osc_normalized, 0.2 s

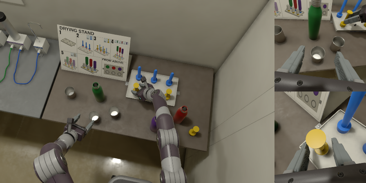R 690 87 873, 40 55 -73, 81 -58 0, 53. L 423 309 984, 78 -18 -60, -24 -97 -1, 70. Base. Camera 154 9 2193, 37 5 -93, 19 -98 2

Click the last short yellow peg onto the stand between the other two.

[-0.005, -0.001, 0.000, 0.000, 0.000, 0.000, -0.19, -0.017, -0.298, 0.063, 0.000, -0.015, -0.110, -0.49, 0.000, 0.000, 0.000]
